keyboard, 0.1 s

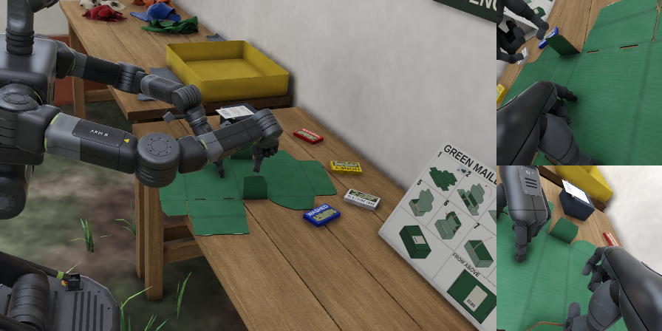R 93 764 1387, 2 99 13, 9 -13 99, 29, tips 16 17 107, 16 77 107, 6 44 74, -10 40 66, -22 39 60. L -51 838 1470, 1 100 -2, -82 2 58, 73, tips 15 15 122, 15 -103 125, 6 -43 74, -10 -40 66, -22 -39 60. Base. Camera 851, 4 49 87, 100 -9 0

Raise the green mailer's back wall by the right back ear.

R> d4 f5 s13 k1 q2 x3 thumb 0 2 0 index 0 -3 -1 L> x15
